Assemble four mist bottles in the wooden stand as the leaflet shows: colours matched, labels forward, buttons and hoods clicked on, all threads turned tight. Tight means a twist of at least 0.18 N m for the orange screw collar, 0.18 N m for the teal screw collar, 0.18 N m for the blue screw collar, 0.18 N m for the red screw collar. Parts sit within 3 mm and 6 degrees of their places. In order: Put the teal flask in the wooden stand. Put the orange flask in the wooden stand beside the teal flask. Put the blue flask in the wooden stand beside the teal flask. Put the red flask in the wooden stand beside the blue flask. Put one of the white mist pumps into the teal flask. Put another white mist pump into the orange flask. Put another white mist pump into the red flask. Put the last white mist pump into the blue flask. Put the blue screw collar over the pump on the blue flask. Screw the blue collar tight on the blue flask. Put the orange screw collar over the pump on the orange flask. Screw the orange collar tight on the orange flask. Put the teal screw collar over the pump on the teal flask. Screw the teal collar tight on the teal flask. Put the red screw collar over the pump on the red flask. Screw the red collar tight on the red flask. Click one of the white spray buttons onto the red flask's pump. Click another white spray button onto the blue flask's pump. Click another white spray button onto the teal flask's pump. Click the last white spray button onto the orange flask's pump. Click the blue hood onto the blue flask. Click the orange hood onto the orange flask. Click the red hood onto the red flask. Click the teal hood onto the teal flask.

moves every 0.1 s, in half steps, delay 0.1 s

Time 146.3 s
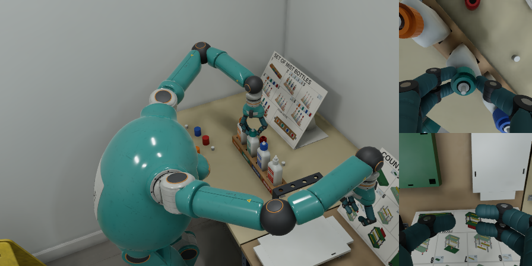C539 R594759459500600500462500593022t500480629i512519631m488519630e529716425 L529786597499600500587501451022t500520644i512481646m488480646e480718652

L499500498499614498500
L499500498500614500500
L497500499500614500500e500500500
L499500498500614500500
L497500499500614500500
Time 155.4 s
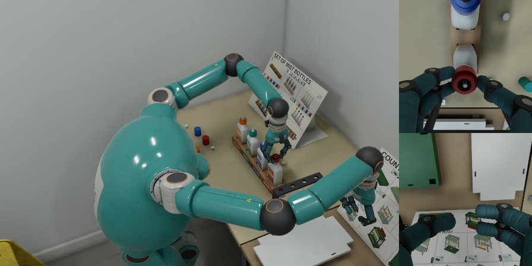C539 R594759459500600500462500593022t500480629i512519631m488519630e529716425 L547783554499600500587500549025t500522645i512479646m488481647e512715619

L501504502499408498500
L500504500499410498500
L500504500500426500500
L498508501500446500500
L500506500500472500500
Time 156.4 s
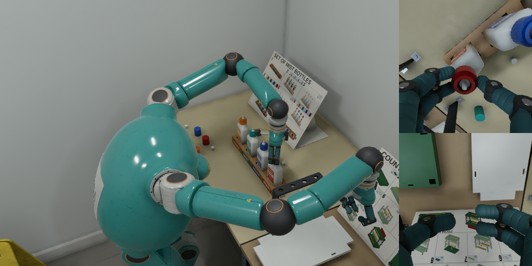C539 R594759459500600500462500593022t500480629i512519631m488519630e529716425 L547785554500600500539500592024t500522645i512479646m488481647e512715619

L499502498500604500500
L499504498500618500500
L499504498500620500500
L499504498502620499500e502508499
L499502498502620499500
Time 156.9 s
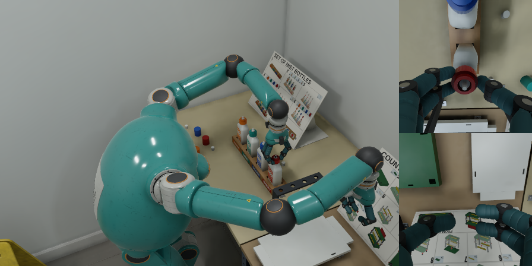C539 R594759459500600500462500593022t500480629i512519631m488519630e529716425 L547785553500600500598500520024t500521645i512479646m488481647e512717619

L497502499500622500500
L498504501500620500500
L498504501500620500500
L497502499500620500500
L498502501500620500500e502506499
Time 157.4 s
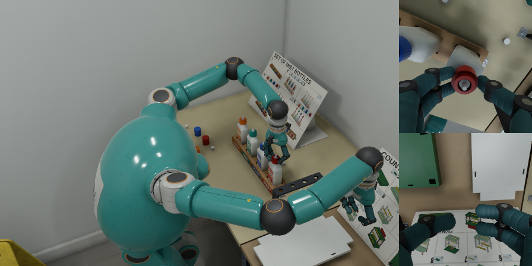C539 R594759459500600500462500593022t500480629i512519631m488519630e529716425 L547785553500600500551500414024t500522645i512479647m488481647e512721620

L498504501500620500500
L498504501500618500500
L498502501500618500500
L498502501500620500500
L498504501500620500500e500504500
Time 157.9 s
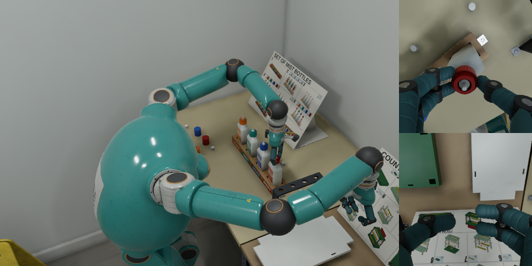C539 R594759459500600500462500593022t500480629i512519631m488519630e529716425 L546785554500600500446500416024t500521645i512479647m488481647e513723620

L500504500500620500500
L500502500500620500500
L500502500500620500500
L500504500500612500500
L500504500500570500500
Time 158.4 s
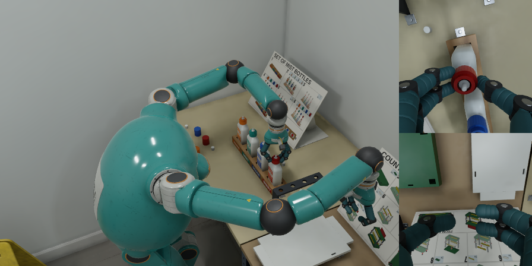C539 R594759459500600500462500593022t500480629i512519631m488519630e529716425 L547785554500600500400500500024t500521645i512479647m488481647e512725620

L500502500501526502500
hold
L500502500500500500500i500510497m500508498
hold
L497502499500498500500t500491497i500507497m500506498
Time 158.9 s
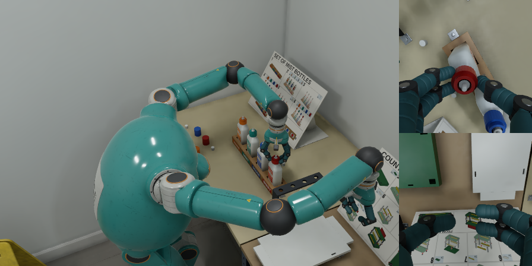C539 R594759459500600500462500593022t500480629i512519631m488519630e529716425 L547785554500600500402500521024t500521645i512479647m488481647e513725620

Lt500497499i500503499m500502499
L499502496500494500500t500501500i500499500m500499500
L499502496500480500500t500502500i500498500m500498500
L499502496500460500500t500503500i500497500m500497500
L499502496500426500500t500503500i500497500e501490497
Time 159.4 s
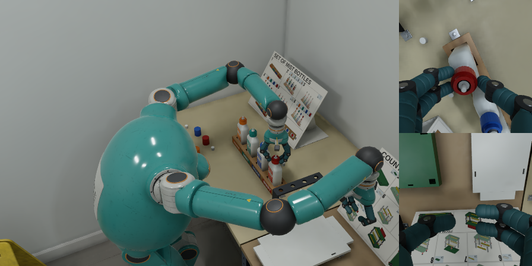C539 R594759459500600500462500593022t500480629i512519631m488519630e529716425 L546786554500600500400500506029t500523645i512477646m488478647e513726620

L501500497500396500500t500502500
L502498499500384500500m500499500
L502498499500382500500
L502500499500380500500m500498500
L502500499500380500500m500499500e499488498
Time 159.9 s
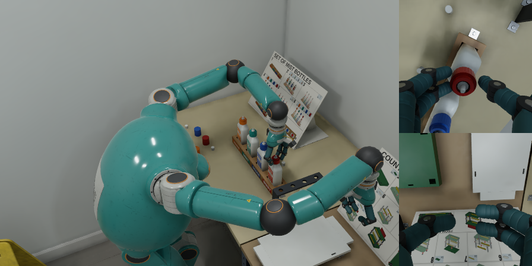C539 R594759459500600500462500593022t500480629i512519631m488519630e529716425 L547786553500600501445500417033t500525645i512475646m488476647e513724619

L502500499499380498500
L503500501499380498500t500501500
L503500501500380500500
L503500501498380501500
L501500502500382500500e497486499
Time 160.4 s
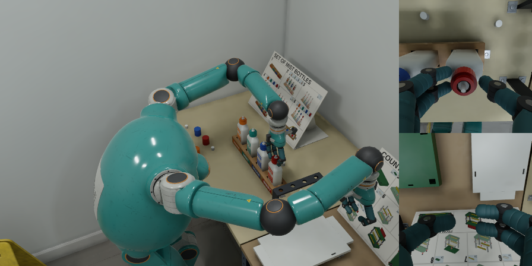C539 R594759459500600500462500593022t500480629i512519631m488519630e529716425 L547785553500600500551500414034t500526645i512475646m488475647e513721619

L501500502500380500500
L501498502500380500500
L499500503500380500500
L501498502500380500500
L499500503500382500500e497484499
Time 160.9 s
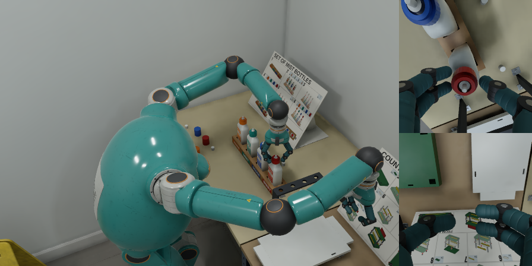C539 R594759459500600500462500593022t500480629i512519631m488519630e529716425 L547785554500600500600500496034t500526645i512475646m488475647e512719619

L499500503500382500500
L498500501500380500500
L498500501498380501500
L498500501500388500500
L498500501500430500500
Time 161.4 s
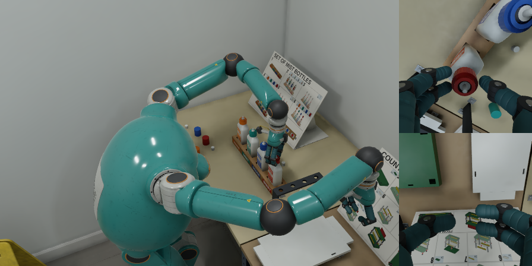C539 R594759459500600500462500593022t500480629i512519631m488519630e529716425 L547785554500600500548500588034t500526645i512475646m488475647e512716619

L499500498500474500500
L500500500
hold
Lt500496500i500504500m500505500
Lt500495500
L501500502500502500500i500505500m500506500
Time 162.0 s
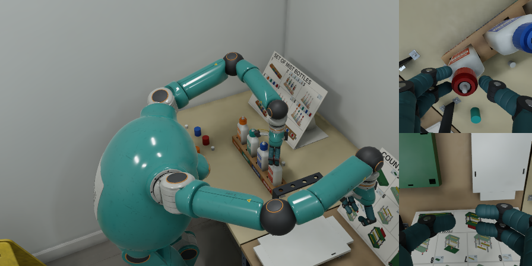C539 R594759459500600500462500593022t500480629i512519631m488519630e529716425 L547785554500600500529500596031t500525645i512476646m488477647e511715619

Lt500498500i500505500m500506500
L500500500500504500500t500501500i500505500m500501499
L500500500500508500500i500505500m500500499
L500502500500516500500t500496499i500501500m500504499e499494498
L500502500500536500500t500489497i500504498m500509498
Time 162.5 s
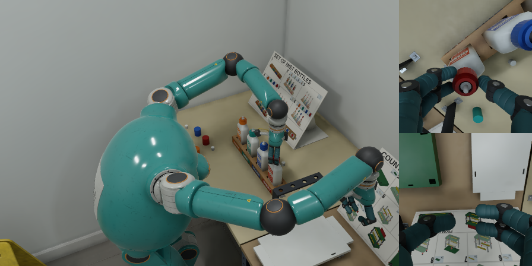C539 R594759459500600500462500593022t500480629i512519631m488519630e529716425 L547785554500600500535500593027t500524646i512481647m488479647e511714619

L502500499500560500500t500486495i500506497m500511497
L502500499500586500500t500487496i500508497
L502500499500606500500
L502500499500614500500m500511497
L501500497500614500500i500509497
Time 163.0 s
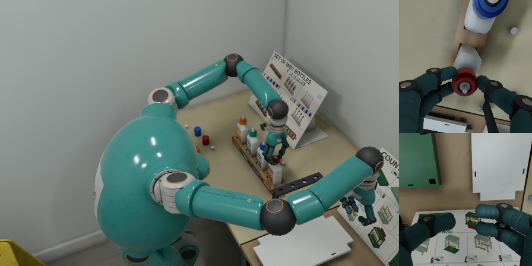C539 R594759459500600500462500593022t500480629i512519631m488519630e529716425 L547785554500600500588500548024t500521645i512481646m488480647e512716619

L501500497500616500500t500487495i500510497m500513496
L501502497500616500500t500485494i500511496m500514495e502506499
L499502498500616500500t500484494i500511496
L499500498500614500500m500514495
L499500498500616500500
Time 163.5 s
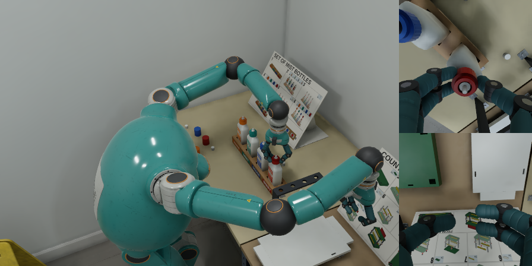C539 R594759459500600500462500593022t500480629i512519631m488519630e529716425 L547786554499600500584501446023t500521645i512481646m488481647e512719619

L499500498499616498500
L497500499499616498500e499502503
L497502499500614500500
L497502499500616500500
L497500499500616500500
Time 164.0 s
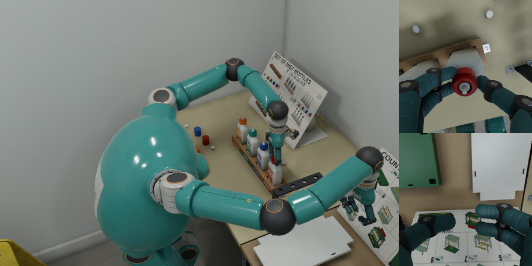C539 R594759459500600500462500593022t500480629i512519631m488519630e529716425 L547786553500600500482500402023t500521645i512481646m488481647e513722620

L497500499500616500500
L497502499500614500500
L498502501500616500500
L498502501500616500500e499502503
L498502501500616500500
